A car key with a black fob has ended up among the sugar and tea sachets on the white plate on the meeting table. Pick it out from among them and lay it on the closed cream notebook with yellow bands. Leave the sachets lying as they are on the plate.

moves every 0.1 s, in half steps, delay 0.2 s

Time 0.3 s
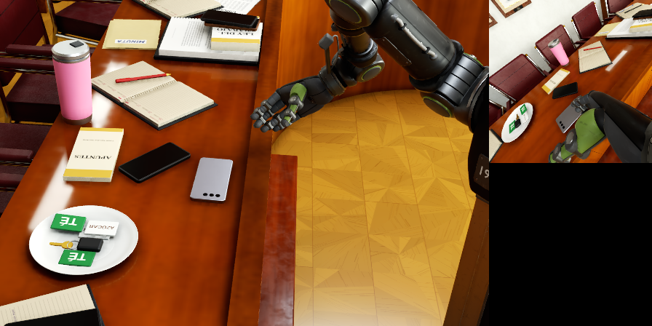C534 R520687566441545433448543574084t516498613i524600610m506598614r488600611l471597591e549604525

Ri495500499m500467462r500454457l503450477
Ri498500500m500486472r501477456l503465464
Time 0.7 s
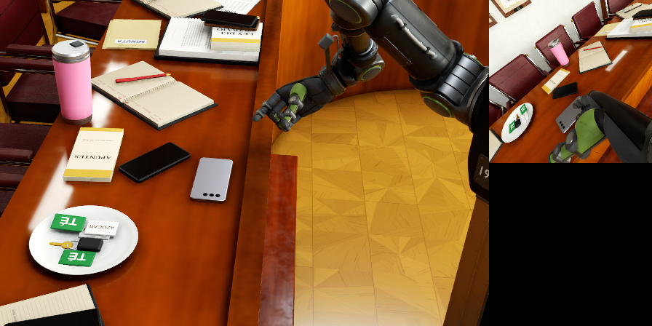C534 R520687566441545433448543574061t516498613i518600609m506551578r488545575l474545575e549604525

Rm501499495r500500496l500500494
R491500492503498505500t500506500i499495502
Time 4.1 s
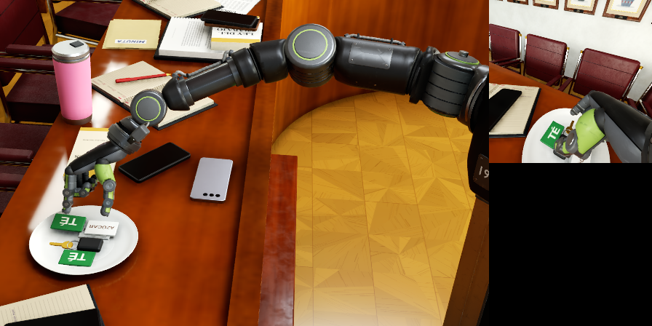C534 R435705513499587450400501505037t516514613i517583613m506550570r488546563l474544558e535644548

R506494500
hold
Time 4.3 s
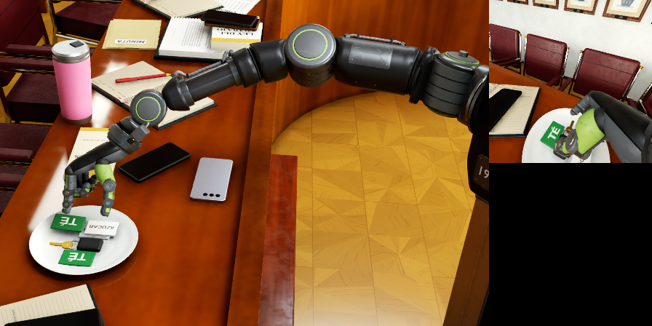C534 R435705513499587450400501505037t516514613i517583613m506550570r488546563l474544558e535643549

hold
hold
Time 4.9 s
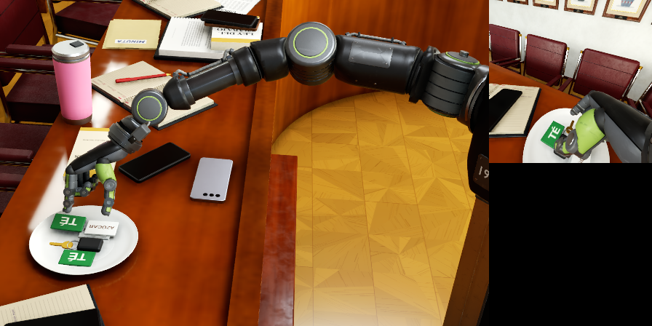C534 R436704513499587450400501505037t516514613i517583613m506550570r488546563l474544558e535643549

R503544500e500542497
R503548500e500546497
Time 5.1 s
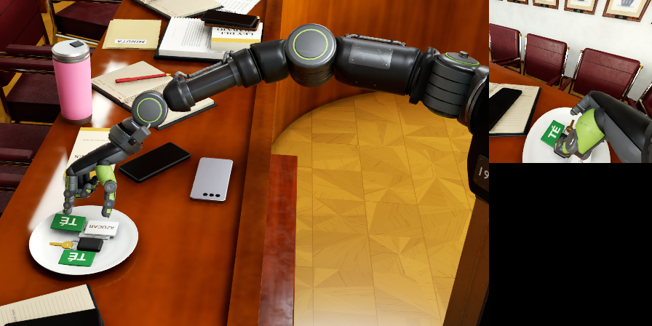C534 R436707513499587450400501505037t516514613i517583613m506550570r488546563l474544558e535646549

R501544498e501548498
R503532497e500544503
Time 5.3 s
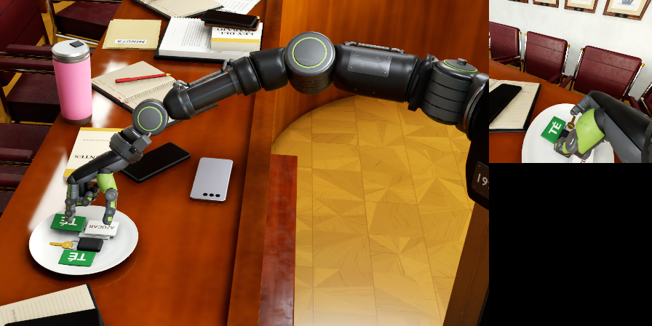C534 R436712513499587450400501505037t516514613i517583613m506550570r488546563l474544558e535650549

R503516497
R503502500
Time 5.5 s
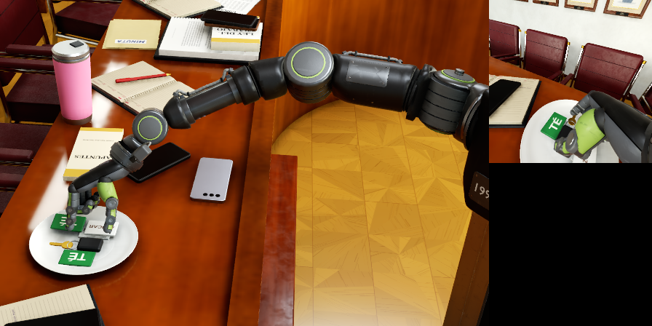C534 R436716513499587450400501505037t516514613i517583613m506550570r488546563l474544558e535655549

hold
hold
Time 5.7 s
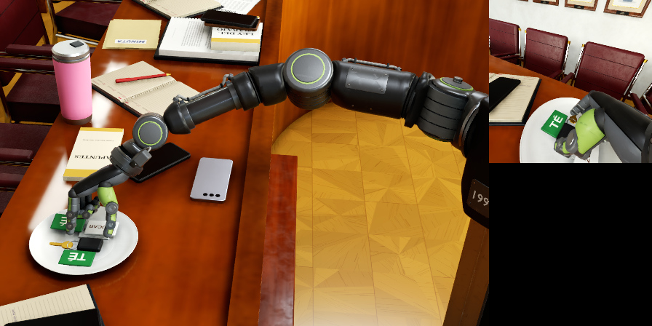C534 R435717513499587450400501505037t516514613i517583613m506550570r488546563l474544558e535656549

hold
hold
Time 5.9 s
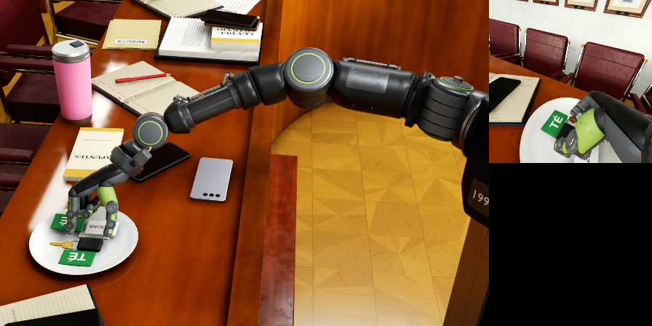C534 R436717513499587450400501505037t516514613i517583613m506550570r488546563l474544558e535656549

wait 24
Rt500502500i500501500
R503500500
R503504500
R504508501
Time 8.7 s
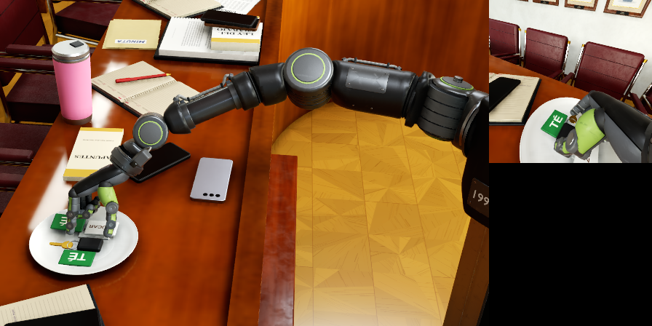C534 R436717513499587450400501505036t516515613i517583613m506550570r488546563l474544558e535656549

R504510501
R504510501
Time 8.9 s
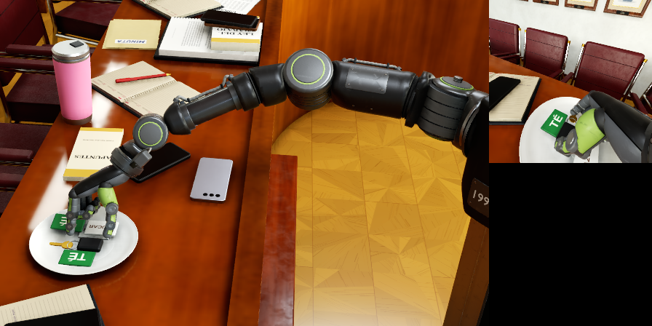C534 R436718513499587450400501505035t516515613i517584613m506550570r488546563l474544558e535656549

R503510500500498500500
R503510500
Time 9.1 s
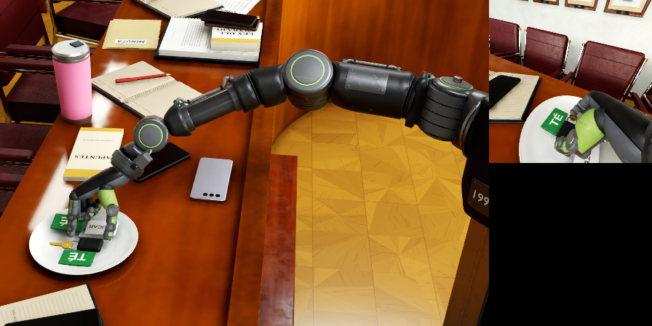C534 R436719513499587450400501505035t516515613i517584613m506550570r488546563l474544558e535656549

R503510500
R503510500
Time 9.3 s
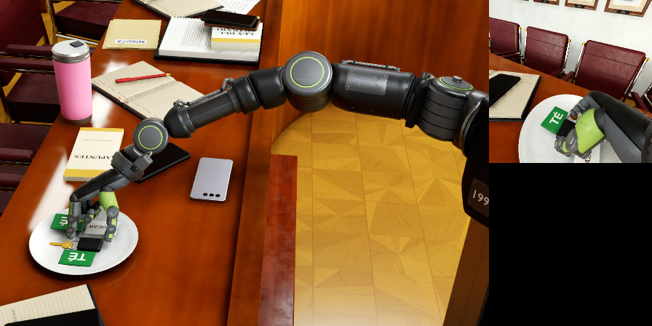C534 R436721513499587450400501504035t516515613i517584613m506550570r488546563l474544558e535658548

R503510500
R501508498
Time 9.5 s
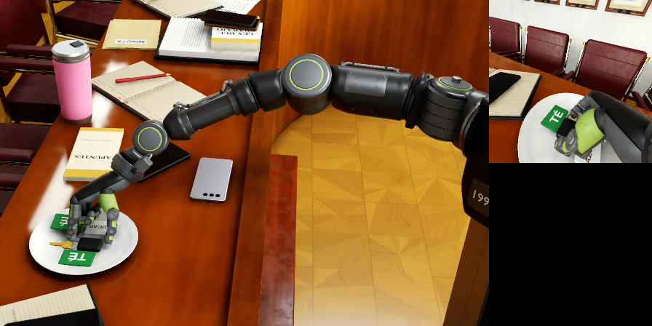C534 R436722513499587450400501504035t516515613i517584613m506550570r488546563l474544558e535659548

R503510500
R503508500
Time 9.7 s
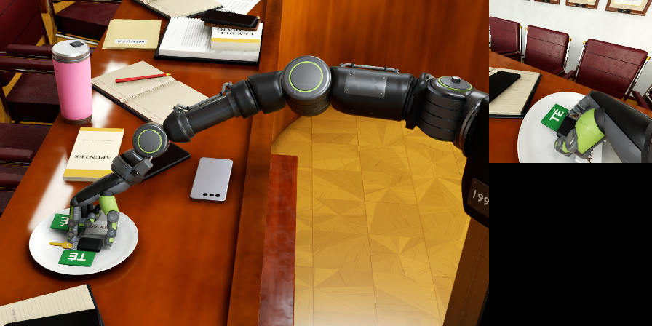C534 R436723513499587450400501504035t516515613i517584613m506550570r488546563l474544558e535659548

R503506500
R503506500
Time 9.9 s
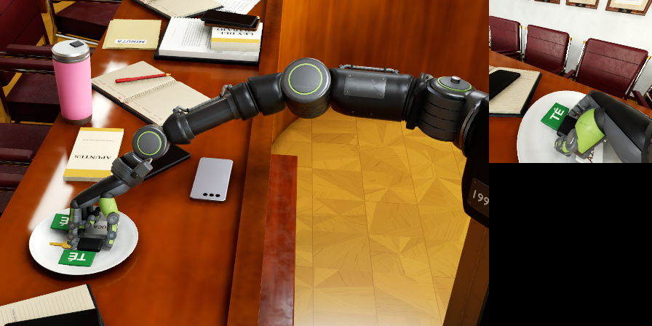C534 R436724513499587450400501504035t516515613i517584613m506550570r488546563l474544558e535660547

R503498500
hold
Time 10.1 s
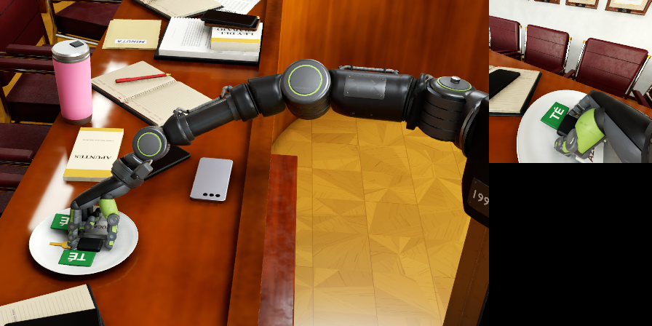C534 R436724513499587450400501504035t517515613i517584613m506550570r488546563l474544558e535660547

Rt499501500
hold
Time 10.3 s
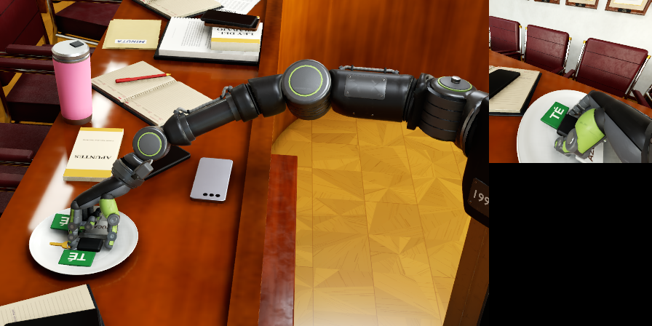C534 R436724513499587450400501504035t517516613i517584613m506550570r488546563l474544558e535660547

Ri499500500
hold
Ri500499500
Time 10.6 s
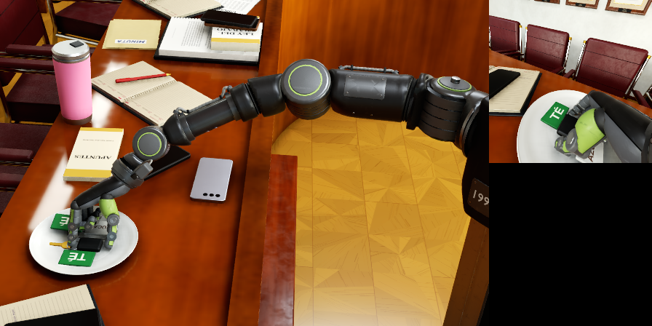C534 R436724513499587450400501504035t516516613i516584613m506550570r488546563l474544558e535660547

Rt500505500i501495500
hold
Ri500499500
Rt500504500i499502500
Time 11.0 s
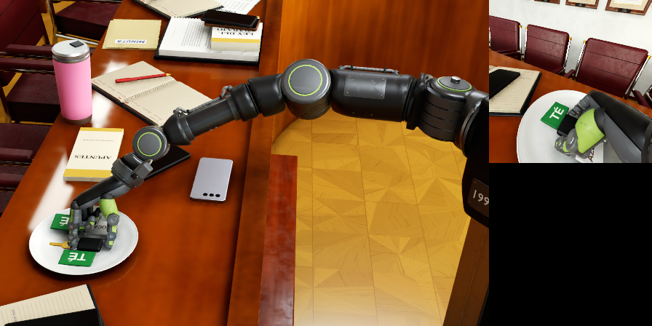C534 R436724514499587450400501504032t516518613i517582613m506550570r488546563l474544558e535660547

Rt500504500
Rt500504500i499501500
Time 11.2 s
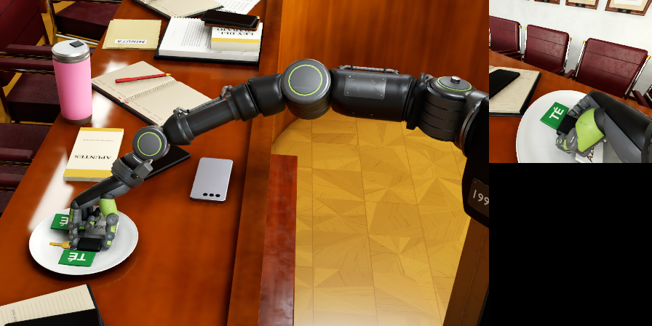C534 R436724514499587450400501504029t516520613i517581613m506550570r488546563l474544558e535660547

Rt500499500i500497500
hold
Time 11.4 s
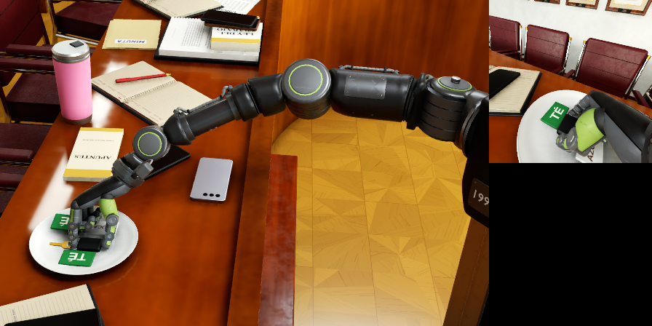C534 R436724514499587450400501504029t516521614i517583613m506550570r488546563l474544558e535660547

Ri500497500
Ri500499500
hold
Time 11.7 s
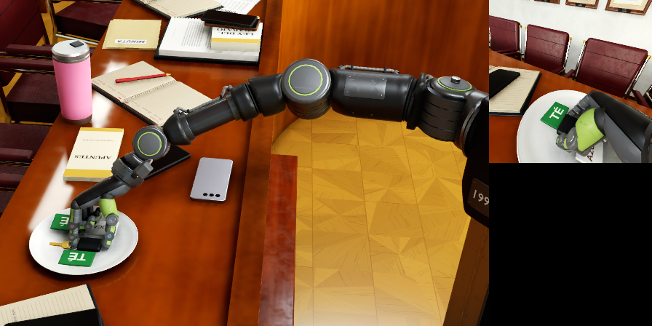C534 R436724514499587450400501504029t516520614i517581613m506550570r488546563l474544558e535660547

hold
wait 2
Rt500505499
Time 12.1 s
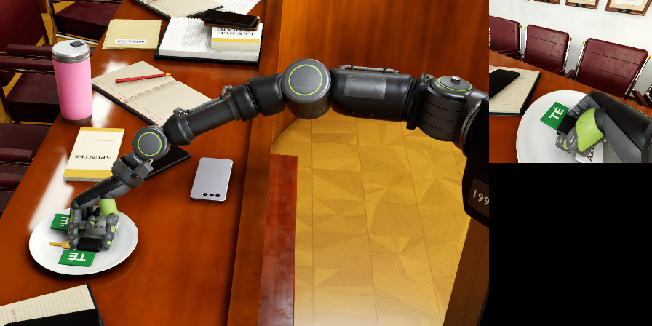C534 R436724514499587450400501504029t516520613i517581613m506550570r488546563l474544558e535660547

Rt500511498i500495500m500500498r500500498l500500498
Rt501516497i501489500m500500497l501500498
Rr500500498
R501492498t502514497m500500497r500500498l501500498
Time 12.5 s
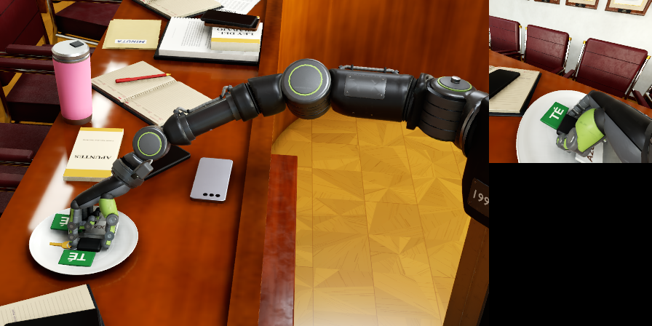C534 R436724513499587450400501504027t516522613i517580613m506550570r488546563l474544557e535660547

R501482498i501490500r500500498
R501462498m500500497r500500498l500500498
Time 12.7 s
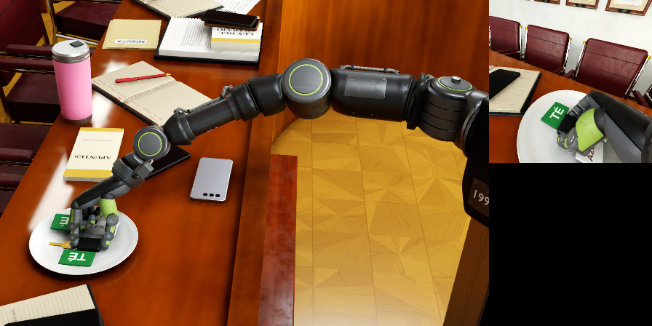C534 R436724513499587450400501504026t516523613i517579613m506550568r488546561l475544556e535660547

R503446500i501489500r500500498l500500498
R503450500
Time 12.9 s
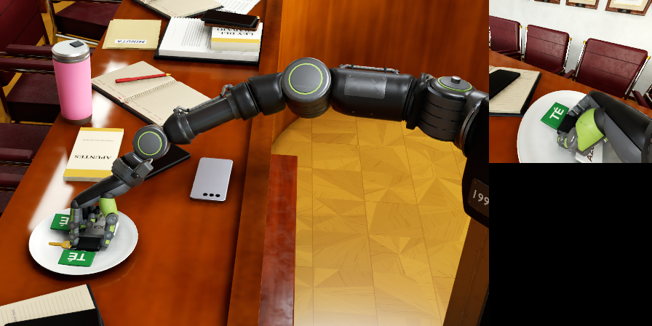C534 R436723513499587450400502504025t516524613i517580613m506550566r488546560l475544555e535658548

Rt501512497i501488500m500500498r500500498l500500498
hold
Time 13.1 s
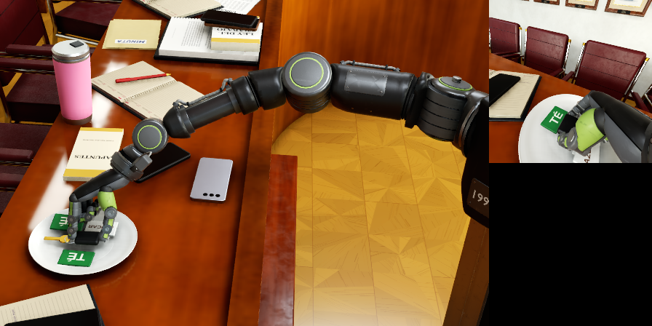C534 R436719514499587450400501504025t516524613i517581613m506550565r488546559l475544554e535657549

R503498500
Rt501513497m500500498r500500498l500501499
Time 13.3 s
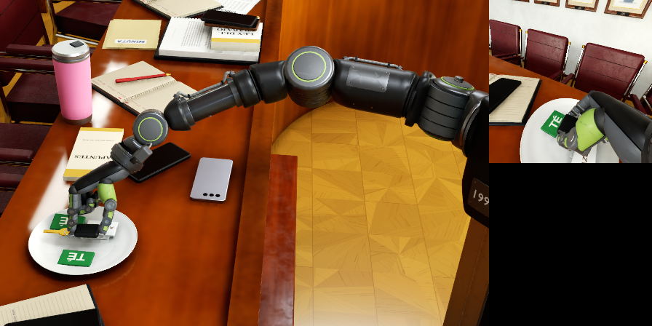C534 R436715514499587450400501504025t516524613i517580613m506550564r488546558l475544553e536655549

hold
hold
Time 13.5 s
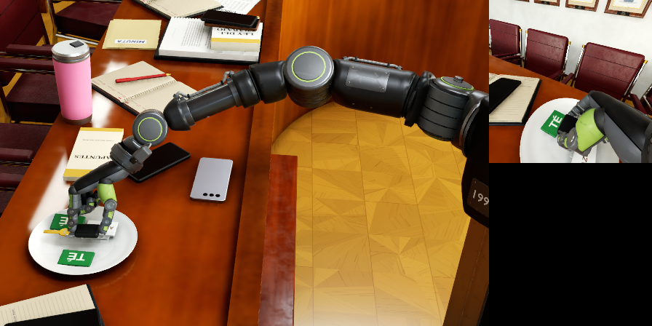C534 R436716513499587450400501504025t516524613i517580613m507550563r488546557l475544552e536655550

R502492510497508500500
R501486524494516500500t502511498i501492500r500501499l500501499
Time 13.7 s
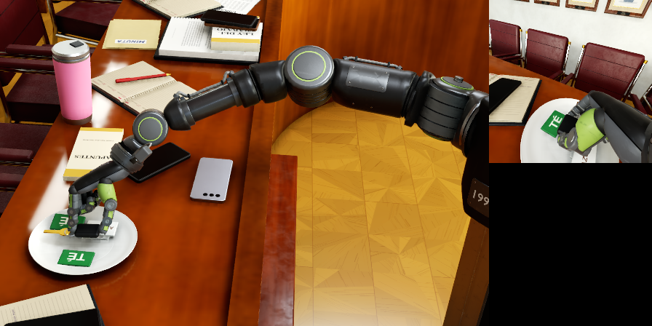C534 R436716514499587450400501504025t516524613i517580613m507550562r488546556l474545552e536655550

R498478543493524502500t502506499i500496500
R496474557493530502500t502505499i500497500
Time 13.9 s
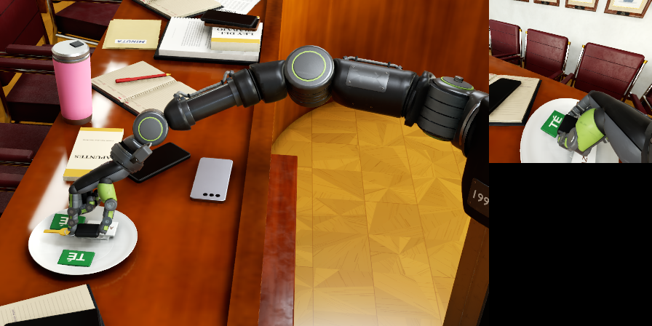C534 R436715515498586449400501507025t516524613i517580613m507550562r488546556l474545551e536654551

R495476574493536502500i500498500m500500501r500501501l500499501
R494478584492538501500t500506499
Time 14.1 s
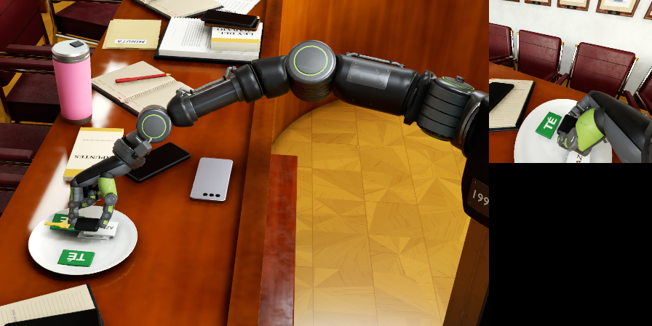C534 R435713519493585448401501515026t516523613i517580613m507550562r488547555l474546551e538652554

R492482593493538502500
R491486597493540502500
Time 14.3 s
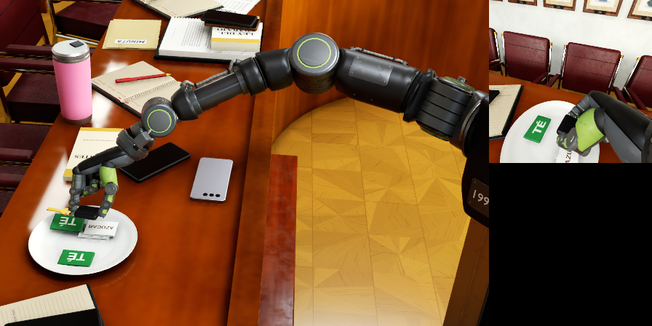C534 R434711527486584447404501527026t517522613i517580613m507550562r488547556l474545551e540650558

R491492600495540503500t501507499i500497500
R491496600495540503500t501509498i500496500
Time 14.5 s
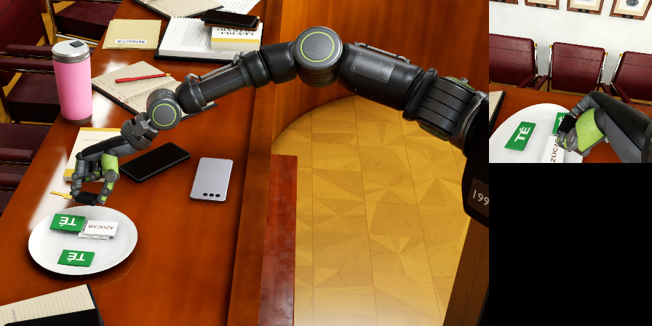C534 R433709536479582447408502539026t516522613i517580613m507550562r488548557l474545552e541648560

R491500597496540505500t501510498i500494500m500500499r500500499l500501500
R491506594497540503500t501509498i500496500
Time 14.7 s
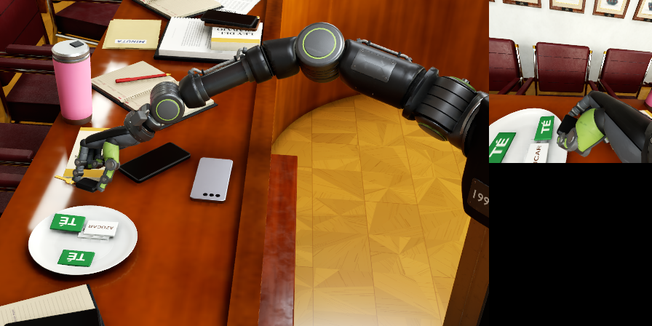C534 R432709546471581449414502551026t516522613i517580613m507550562r488548557l474545552e542647561

R492514590497540503500t501507499i500497500
R492520580497540503500
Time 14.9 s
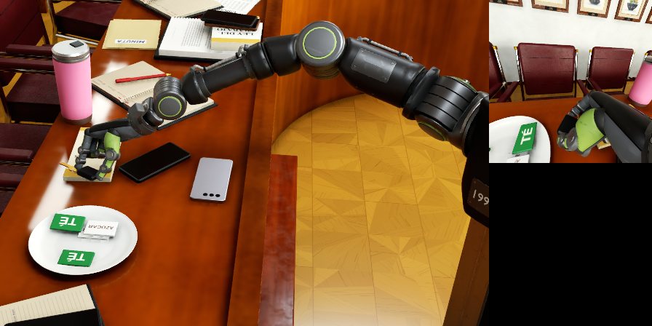C534 R431709555463579451422502562026t516523613i517579613m507550562r488548556l474545552e541646560

R494526569499538502500t501508499i500496500
R496526551500534503500t501510498i500494500
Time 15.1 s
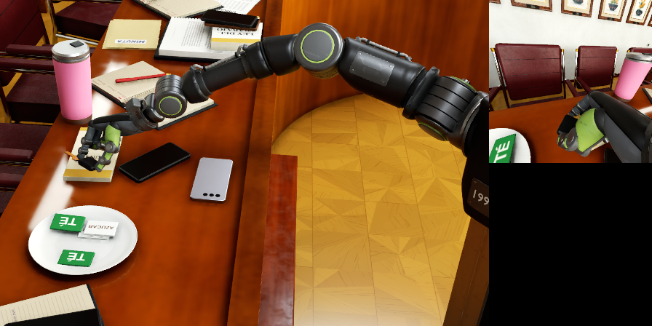C534 R430711564457579456430502572026t516523613i517579613m507550562r488548556l474546552e540647557

R497526537500526503500t501512498i500493500
R499526526500520503500t502513497i501492500l500500499
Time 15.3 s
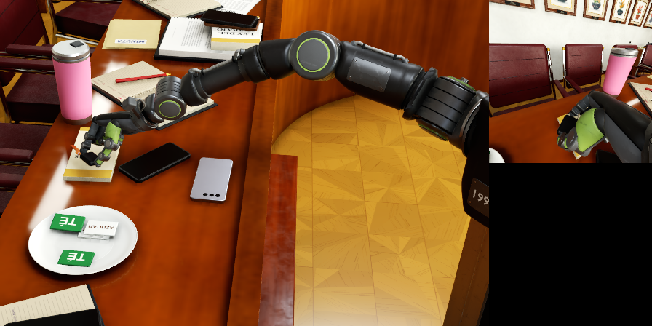C534 R429713569452578460438502578026t516522613i517579613m507550562r488548556l474546552e539648556

R500526516t502512498i501493500r500500499
R501524511t501507499i500498500
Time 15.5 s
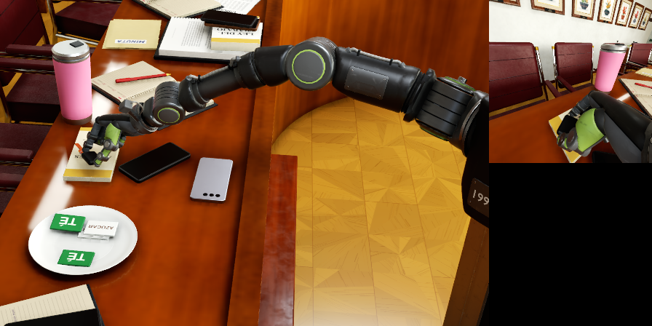C534 R428716574447578465446502584026t516523613i517579613m507550562r488548556l474546552e537652552

R504514508t501506499r499500500l500500501
Ri500499500m500500501r500500501
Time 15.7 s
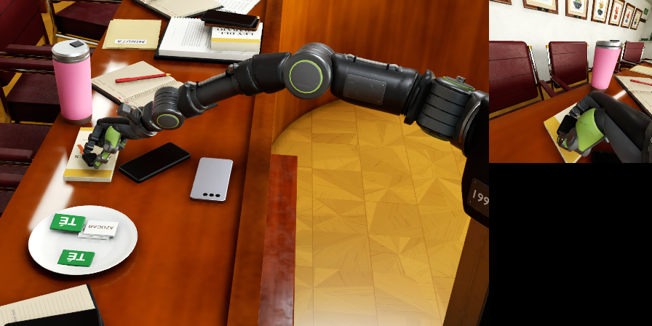C534 R428719575446577467449502586026t516523613i517579613m507550562r488548556l474546551e536653551

hold
Ri500498500
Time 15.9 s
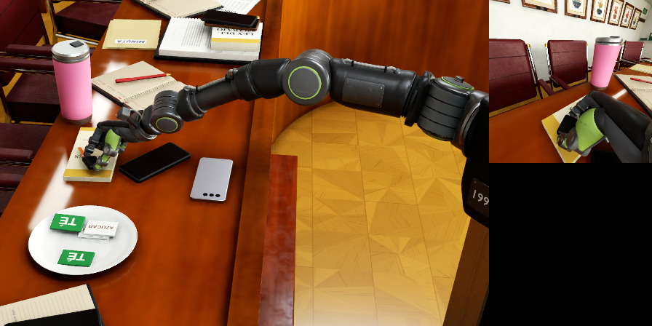C534 R428721577446577467449502586026t516522613i517579613m507550562r488548555l474546551e536656551

hold
hold
hold
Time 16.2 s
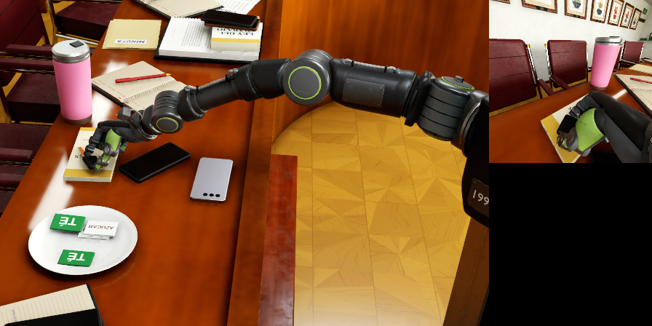C534 R428721577446577467449502586026t516522613i517580613m507550562r488548556l474546552e536656551

R501500498
R501504498501500498500
R503506500
R504504498
